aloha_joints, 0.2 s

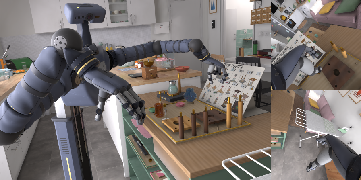R joints -19 70 61 116 81 -98 8, 374 -500 299, 0 0 -100, 100 0 0, 96, tips 15 -12 123, 21 106 124, 4 106 125, -13 107 122, -28 104 102. L joints 98 36 -94 83 63 -74 65, 676 206 223, -1 1 -100, -97 -24 0, 38, tips 15 -20 124, 24 -73 125, 7 -73 125, -10 -40 66, -22 -39 59. Torso joints 675. Base. Camera 564 -992 496, -27 93 -24, 96 25 -9
[1.707, 0.637, -1.646, 1.456, 1.097, -1.299, 1.129, 0.40, 0.015, -0.020, 0.124, 0.024, -0.073, 0.125, 0.007, -0.073, 0.125, -0.010, -0.040, 0.066, -0.022, -0.039, 0.059, -0.336, 1.216, 1.063, 2.032, 1.419, -1.703, 0.148, 1.00, 0.015, -0.012, 0.123, 0.021, 0.106, 0.124, 0.004, 0.106, 0.125, -0.013, 0.107, 0.122, -0.028, 0.104, 0.102, 0.675, 0.000, 0.000, 0.000]

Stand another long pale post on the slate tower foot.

[1.679, 0.516, -1.632, 1.336, 1.112, -1.236, 1.054, 0.40, 0.015, -0.020, 0.124, 0.024, -0.073, 0.125, 0.006, -0.073, 0.125, -0.010, -0.040, 0.066, -0.021, -0.039, 0.059, -0.336, 1.216, 1.062, 2.032, 1.419, -1.702, 0.148, 1.00, 0.015, -0.012, 0.123, 0.021, 0.106, 0.124, 0.004, 0.106, 0.125, -0.013, 0.107, 0.122, -0.028, 0.104, 0.102, 0.675, 0.000, 0.000, 0.000]
